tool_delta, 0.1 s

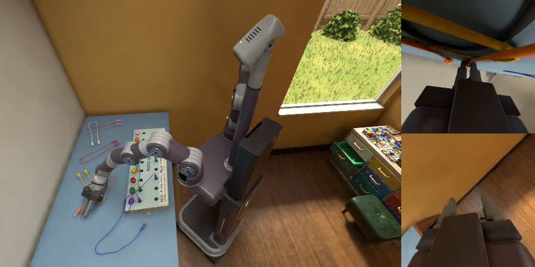R 317 784 1181, 12 84 53, 90 13 -41, 60. L -539 1024 428, -30 57 -76, 93 0 -37, 12. Base. Camera 1043, 3 70 71, 100 -5 0

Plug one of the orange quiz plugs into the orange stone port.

R500499500 L501499502500501500488 B500500500
